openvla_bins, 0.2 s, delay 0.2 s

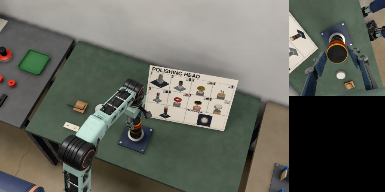R -41 107 1535, 0 48 88, -50 76 -42, 63. Base. Camera 1614, 0 -48 -88

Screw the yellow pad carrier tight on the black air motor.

128 128 128 128 89 56 117 128 128 128
